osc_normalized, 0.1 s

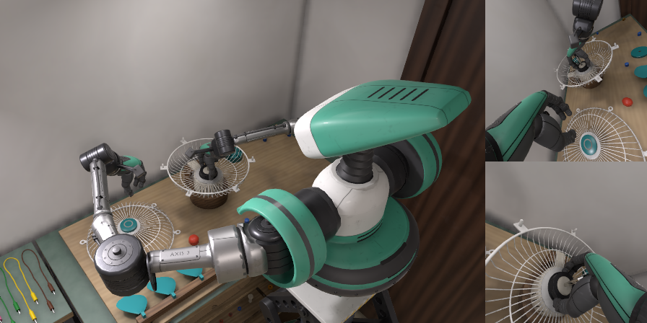R 545 -1 137, 1 1 -100, 96 -29 0, 49, tips 16 14 125, 24 77 126, 6 79 126, -10 40 58, -21 40 53. L 529 273 233, 0 1 -100, -50 87 1, 26, tips 15 -26 124, 24 -67 125, 6 -67 125, -10 -40 66, -21 -39 59. Base. Camera -349 637 1159, 56 -49 -67, -64 -77 4

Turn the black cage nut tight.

[0.001, 0.004, -0.001, -0.003, -0.001, -0.286, 0.28, 0.000, 0.000, 0.000, 0.000, 0.000, 0.000, 0.000, 0.000, 0.000, 0.000, 0.000, 0.000, 0.000, 0.000, 0.000, 0.000, 0.000, 0.000, 0.000, 0.000, 0.000, 0.45, 0.000, 0.000, 0.000, 0.000, 0.000, 0.000, 0.000, 0.000, 0.000, 0.000, 0.000, 0.000, 0.000, 0.000, 0.000, 0.000, 0.000, 0.000]
